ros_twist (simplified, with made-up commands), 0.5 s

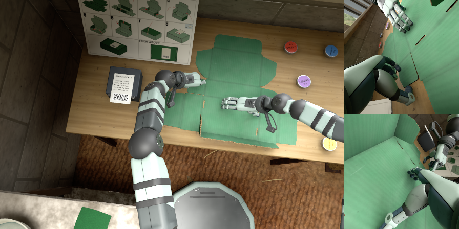R 542 -61 -1, 3 0 -100, 23 97 1, 81, tips 13 -31 89, 18 110 89, 3 110 91, -11 111 87. L 645 129 9, 22 -4 -98, -17 98 -8, 27, tips 13 -12 94, 13 -67 94, 5 -36 61, -8 -34 55. Base. Camera 283 216 1040, 22 -1 -97, 1 -100 1

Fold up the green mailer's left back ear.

right_twist: {linear: {x: 0.000, y: 0.001, z: 0.000}, angular: {x: 0.00, y: 0.00, z: 0.00}}
right_gripper: {position: 0.081}
right_thumb: {thumb_x: 0.000, thumb_y: 0.000, thumb_z: -0.002}
right_index: {index_x: 0.000, index_y: 0.000, index_z: 0.000}
right_middle: {middle_x: 0.000, middle_y: 0.000, middle_z: 0.000}
right_ring: {ring_x: 0.000, ring_y: 0.000, ring_z: 0.000}
left_twist: {linear: {x: -0.007, y: -0.033, z: -0.017}, angular: {x: 0.00, y: -0.01, z: 0.00}}
left_gripper: {position: 0.031}
left_thumb: {thumb_x: 0.000, thumb_y: -0.004, thumb_z: -0.007}
left_index: {index_x: 0.001, index_y: 0.002, index_z: -0.004}
left_middle: {middle_x: 0.000, middle_y: 0.000, middle_z: 0.000}
left_ring: {ring_x: 0.000, ring_y: -0.003, ring_z: -0.001}
cmd_vel: {linear: {x: 0.000, y: 0.000}, angular: {z: 0.002}}
